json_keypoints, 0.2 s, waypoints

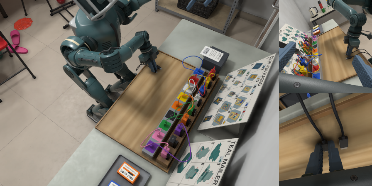R 396 8 24, 45 -8 -89, 17 99 0, 12. L 477 287 305, -7 -98 -19, -77 18 -61, 110. Base. Camera 774 -768 1081, -29 47 -84, 85 53 0
{"right": {"points": [341.7, 17.4, 131.0, 393.0, -7.6, 24.2, 398.4, 23.8, 24.2]}, "left": {"points": [485.5, 404.4, 328.0, 426.4, 298.7, 265.0, 526.7, 275.3, 344.4]}, "base": [0.0, 0.0, 0.000]}

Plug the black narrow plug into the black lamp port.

{"right": {"points": [342.8, 17.8, 131.1, 394.9, -1.2, 24.2, 398.3, 18.5, 24.3]}, "left": {"points": [485.8, 404.4, 327.9, 426.7, 298.6, 265.2, 527.1, 275.4, 344.5]}}
